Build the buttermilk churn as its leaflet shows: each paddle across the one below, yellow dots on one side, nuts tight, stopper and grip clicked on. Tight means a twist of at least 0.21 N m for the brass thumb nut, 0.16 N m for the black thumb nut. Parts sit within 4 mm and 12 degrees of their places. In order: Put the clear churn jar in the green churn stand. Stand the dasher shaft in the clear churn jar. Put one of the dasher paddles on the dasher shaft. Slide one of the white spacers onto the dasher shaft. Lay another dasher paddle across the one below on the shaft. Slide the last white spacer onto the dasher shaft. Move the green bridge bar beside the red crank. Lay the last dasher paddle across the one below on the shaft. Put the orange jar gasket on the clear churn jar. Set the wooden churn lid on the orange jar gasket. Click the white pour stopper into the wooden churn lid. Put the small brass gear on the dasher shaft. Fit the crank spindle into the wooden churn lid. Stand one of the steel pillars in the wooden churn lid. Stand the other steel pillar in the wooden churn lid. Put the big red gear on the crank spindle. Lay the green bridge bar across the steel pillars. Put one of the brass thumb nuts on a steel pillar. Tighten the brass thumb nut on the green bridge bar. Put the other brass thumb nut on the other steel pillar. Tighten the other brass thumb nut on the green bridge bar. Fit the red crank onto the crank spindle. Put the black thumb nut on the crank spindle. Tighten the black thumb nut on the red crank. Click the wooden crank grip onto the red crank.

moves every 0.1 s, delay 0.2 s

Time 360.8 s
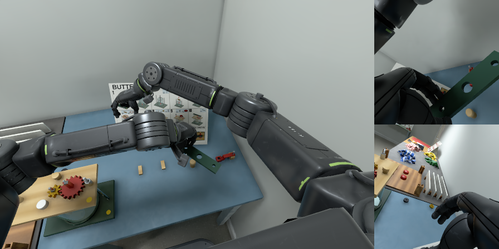C552 R447620355481596480402484513046t513510604i520568605m505569605r491534555l482533550e539580320 L497616321500600500440501420027t513481604i519442605m506441605r491465547l482465543e412580285

L428496480499493500500e444486445
L428499480499493501500e447485439
L429499480499494501500e454488434
L429499480499494501500e460486430
L431500480499494501500e466482429
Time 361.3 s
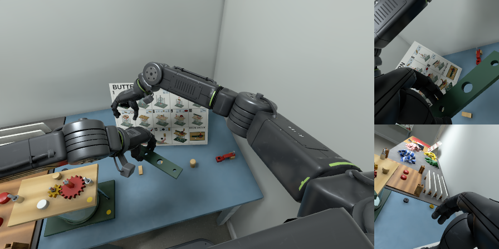C552 R447620355481596480402484513046t513510604i520568605m505569605r491534555l482533550e539580320 L465613312501600500449500414027t513481604i519442605m506441605r491465547l482465543e384570261

L439500483500494501500
L451499486500495500500
L470499491
L486499496
L497499499499499501500
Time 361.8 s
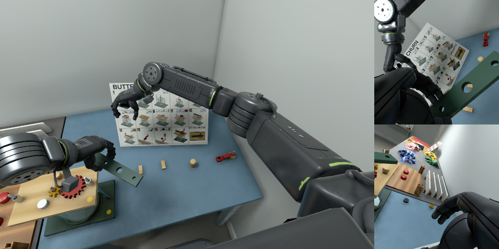C551 R447620355482596480402484513046t513510604i520568605m505569605r491534555l482533550e539580321 L441613306501600500455501411027t513481604i519442605m506441605r491465547l482465543e374564237

hold
hold
hold
hold
Le501512498
Le503520497
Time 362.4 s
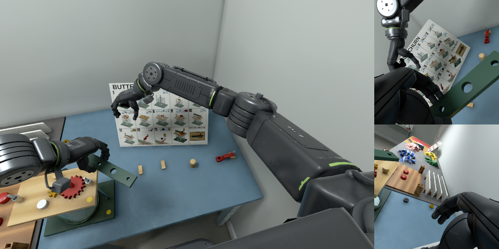C552 R447620355482596480402484513046t513510604i520568605m505569605r491534555l482533550e539580320 L440613306500600499456499410027t513481604i519442605m506441605r491465547l482465543e373563236

Le505529495
Le506530495
Le508533495
Le510535495
Lt502485497i500507499m499508498r500499500e513538495
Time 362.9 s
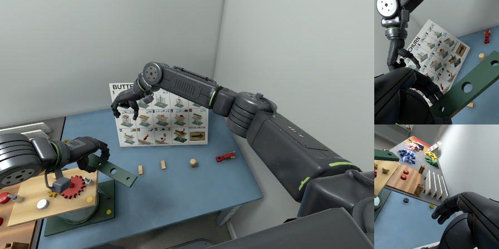C551 R447620355482596480402484513046t513510604i520568605m505569605r491534555l482533550e539580320 L440613306500600499456499410027t513481604i519442605m506441605r491465547l482465543e375573234

Le517542496
Le518541496
hold
hold
L501499499
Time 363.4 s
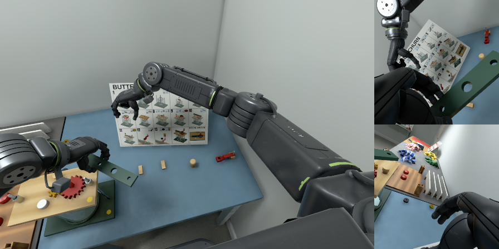C551 R447620355482596480402484513046t513510604i520568605m505569605r491534555l482533550e539580320 L440613306500600499456499410027t514481605i520441606m505442606r491464547l482465543e381589232

hold
hold
L480499493501489500500t500485496i499509498m500509497e488479482
L459499487501478500500t499493498i499506499m500505499e480460464
L442499483500470500500t498508503i500498501m501498502r500502508l500502507e475442452
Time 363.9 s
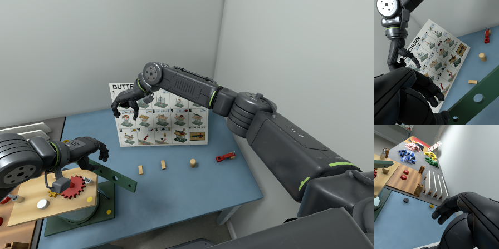C551 R447620355482596480402484513046t513510604i520568605m505569605r491534555l482533550e539580320 L440613306500600499456499410008t515468602i520448604m505449603r491464547l482465543e381588231

L455499486500477500500t498506504i501500502m500500503e485456466
Lt499504503i501501501m500501502
Lt500497501m500504501
Lt500494500i500506500m500505500
Lt500494500m500505500
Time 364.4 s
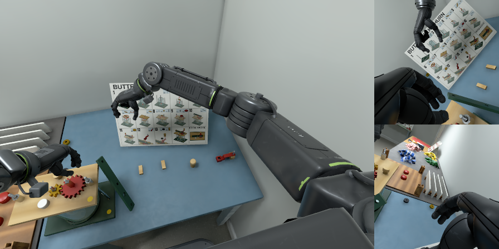C551 R447620355482596480402484513046t513510604i520568605m505569605r491534555l482533550e539580321 L423612302501600500484500401008t513471605i520451605m505451605r491466555l482467549e375573219

L501499498t500495500i500505500m500505500
Lt500496499i499502499m500502499l501500500
Lt501490496i499505498m500505497r500500499l501500499
Lt501485494i498508497m499508496r500500497l501500498
Lt501490497i499505499m500505498
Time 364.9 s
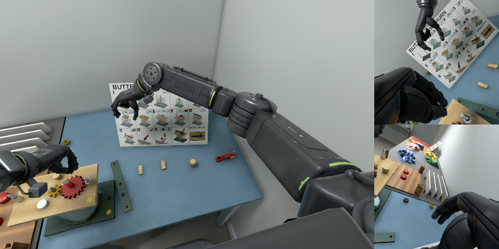C551 R447620355482596480402484513046t513510604i520568605m505569605r491534555l482533550e539580320 L423612302500600500484500401000t513465605i520456605m505457605r491466555l482467550e375572218

Lt500497499i499502499m500502499l501500498 B501504505
Lr500500498l500500498 B503514518
Lm500502499 B505526534
Lr500499498l500499499 B507538550
Li500503500r500499499 B508548562
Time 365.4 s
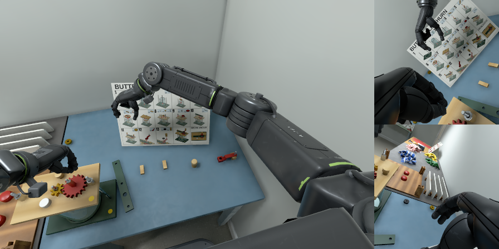C552 R446619355481596480402483513046t513510604i520568605m505569605r491534555l482533550e533580320 L422612302500600499484499401000t513464604i519457605m505457605r491466552l482467547e370572215

B509554570
B510557573
B509556573
Li499502499 B508552568
B507544558
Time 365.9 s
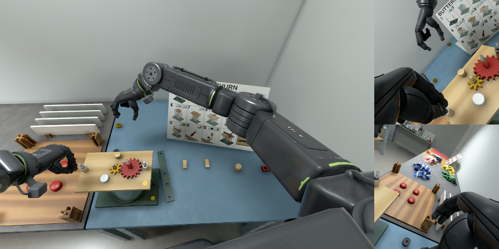C552 R447620355482596480402484513046t513510604i520568605m505569605r491534555l482533550e534580321 L423613301501600500484500401000t513464604i520457606m506458605r492466551l482466546e372572214

B507535545
B505523530
B502510514
hold
Lm499502499
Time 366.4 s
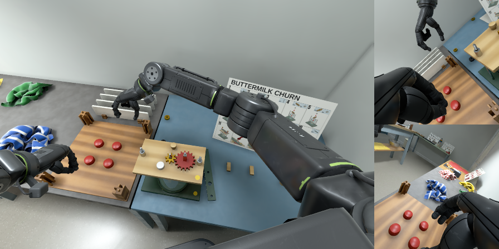C551 R448620355482596480402484513046t513510604i520568605m505569605r491534555l482533550e542580321 L424613302501600500484500401000t513464604i520457605m506458605r492466551l482466546e377573218

hold
hold
hold
hold
hold
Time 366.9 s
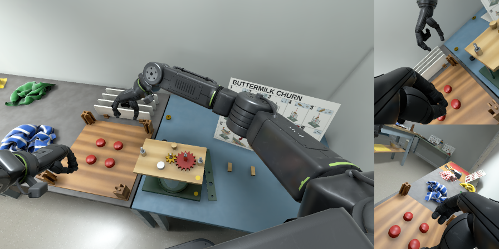C551 R447620355481596480402484513046t513510604i520568605m505569605r491534555l482533550e538580320 L423612302500600500484500401000t513464604i520457605m505458605r492466551l482466546e374572218

hold
hold
hold
hold
R519511499501499499500t500501500 Lt501496499
